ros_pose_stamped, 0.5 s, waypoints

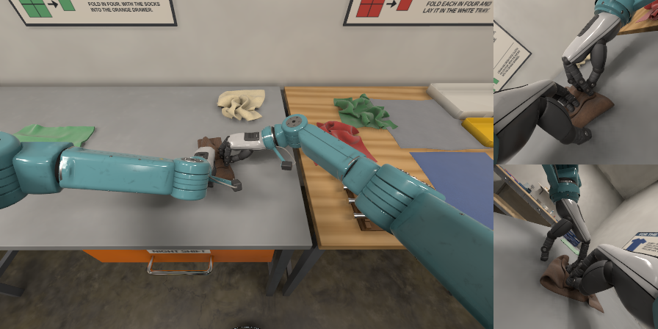R 586 62 849, 2 53 -85, 3 85 53, 0, tips 12 48 121, 21 43 123, 2 49 125. L 544 104 843, 22 2 -98, -97 -10 -22, 49, tips 15 -15 124, 21 -79 125, 4 -79 126. Base. Head 0 49. Camera 163 0 1317, 66 0 -75, 0 -100 0
right_pose: {position: {x: 0.5855, y: 0.0620, z: 0.8489}, orientation: {x: 0.015, y: 0.961, z: 0.275, w: 0.004}}
right_gripper: {position: 0.0000}
right_thumb: {thumb_x: 0.0117, thumb_y: 0.0480, thumb_z: 0.1213}
right_index: {index_x: 0.0207, index_y: 0.0426, index_z: 0.1226}
right_middle: {middle_x: 0.0019, middle_y: 0.0487, middle_z: 0.1249}
left_pose: {position: {x: 0.5445, y: 0.1040, z: 0.8432}, orientation: {x: -0.739, y: 0.665, z: -0.074, w: 0.081}}
left_gripper: {position: 0.0487}
left_thumb: {thumb_x: 0.0149, thumb_y: -0.0151, thumb_z: 0.1242}
left_index: {index_x: 0.0209, index_y: -0.0788, index_z: 0.1253}
left_middle: {middle_x: 0.0039, middle_y: -0.0787, middle_z: 0.1257}
base: {forward: 0.0000, left: 0.0000, turn_left: 0.000}
head: {pan: 0.001, tilt: 0.850}

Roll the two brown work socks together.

right_pose: {position: {x: 0.5858, y: 0.0621, z: 0.8487}, orientation: {x: 0.016, y: 0.961, z: 0.275, w: 0.004}}
right_thumb: {thumb_x: 0.0196, thumb_y: 0.0772, thumb_z: 0.1040}
right_index: {index_x: 0.0174, index_y: 0.0236, index_z: 0.1100}
right_middle: {middle_x: 0.0056, middle_y: 0.0369, middle_z: 0.1181}
left_pose: {position: {x: 0.5481, y: 0.1042, z: 0.8405}, orientation: {x: -0.737, y: 0.663, z: -0.086, w: 0.094}}
left_gripper: {position: 0.0313}
left_thumb: {thumb_x: 0.0149, thumb_y: -0.0225, thumb_z: 0.1243}
left_index: {index_x: 0.0208, index_y: -0.0695, index_z: 0.1253}
left_middle: {middle_x: 0.0040, middle_y: -0.0684, middle_z: 0.1257}
base: {forward: -0.0001, left: 0.0000, turn_left: 0.000}
